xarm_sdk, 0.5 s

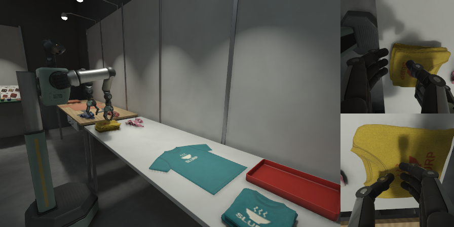R 482 16 104, -1 0 -100, -100 0 1, 11, tips 0 -15 145, 23 13 146, 0 13 146, -23 13 146. L 365 124 154, 8 -3 -100, 100 -2 8, 36, tips 0 28 145, 23 -26 146, 0 -26 146, -23 -26 147. Base. Camera -146 -1593 533, 66 72 -22, 74 -67 1
right.set_servo_cartesian([481.6, 15.9, 103.5, 179.7, -0.1, -90.2])
right.set_gripper_position(73)
right.move_thumb(0.0, -15.2, 144.6)
right.move_index(23.0, 12.5, 146.2)
right.move_middle(0.0, 13.3, 146.2)
right.move_ring(-23.0, 13.3, 146.4)
left.set_servo_cartesian([364.6, 123.8, 154.4, 175.2, 1.8, 88.5])
left.set_gripper_position(245)
left.move_thumb(0.0, 27.6, 144.7)
left.move_index(23.0, -26.1, 146.4)
left.move_middle(0.0, -26.4, 146.4)
left.move_ring(-23.0, -26.4, 146.6)
base.move(0.0, 0.0, 0.0)

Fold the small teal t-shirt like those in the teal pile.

right.set_servo_cartesian([444.2, -21.5, 139.9, 179.5, -0.2, -90.2])
right.set_gripper_position(93)
right.move_thumb(0.0, -15.7, 144.3)
right.move_index(23.0, 14.5, 146.2)
right.move_middle(0.0, 15.3, 146.2)
right.move_ring(-23.0, 15.3, 146.4)
left.set_servo_cartesian([364.4, 123.7, 154.3, 175.2, 1.8, 88.5])
left.move_thumb(0.0, 27.8, 144.7)
left.move_index(23.0, -26.2, 146.3)
left.move_middle(0.0, -26.3, 146.5)
left.move_ring(-23.0, -25.7, 146.4)
base.move(0.0, -0.1, 0.0)
